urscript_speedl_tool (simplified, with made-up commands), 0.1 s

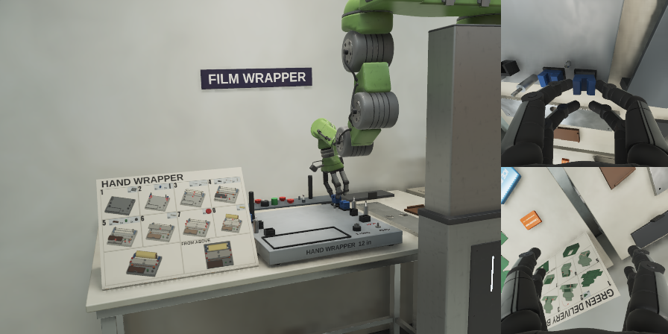R 859 148 1786, 0 100 0, -96 0 29, 126, tips 18 -74 147, 18 74 147, -18 74 147, -18 -74 147. L 325 364 1571, 21 98 -5, -29 11 95, 30, tips 18 22 147, 18 -24 147, -18 -14 145, -18 15 145. Base. Camera 462, -1 15 99, 100 4 0

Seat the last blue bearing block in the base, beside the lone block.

right: speedl(in_tool([0.000, 0.000, 0.000, 0.00, 0.00, 0.00]), a=5)
right: rq_move(0)
right: set_thumb([0.000, 0.000, 0.000])
right: set_index([0.000, 0.000, 0.000])
right: set_middle([0.000, 0.000, 0.000])
right: set_ring([0.000, 0.000, 0.000])
left: speedl(in_tool([0.005, 0.001, 0.016, 0.00, 0.00, 0.00]), a=5)
left: rq_move(225)
left: set_thumb([0.000, 0.010, 0.000])
left: set_index([0.000, -0.013, -0.008])
left: set_middle([0.000, -0.014, -0.001])
left: set_ring([0.000, 0.014, -0.001])
set_base([0.000, 0.000, 0.00])
